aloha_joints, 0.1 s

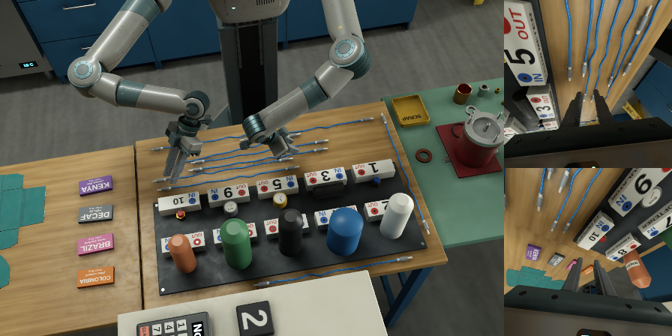R joints 71 48 -87 118 -138 105 131, 607 -355 965, 37 -46 -81, 87 47 12, 28. L joints 85 2 -117 81 99 -95 3, 516 56 886, -25 49 -84, -96 -27 13, 28. Torso joints 794. Base. Camera 1499 -174 2326, -54 5 -84, 16 99 -5
[1.489, 0.027, -2.037, 1.418, 1.724, -1.650, 0.045, 0.22, 1.232, 0.842, -1.512, 2.056, -2.414, 1.828, 2.280, 0.22, 0.794, 0.000, 0.000, 0.000]

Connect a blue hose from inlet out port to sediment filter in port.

[1.467, -0.039, -2.045, 1.381, 1.612, -1.612, -0.018, 0.22, 1.173, 0.797, -1.529, 1.950, -2.315, 1.827, 2.450, 0.22, 0.794, 0.000, 0.000, 0.000]
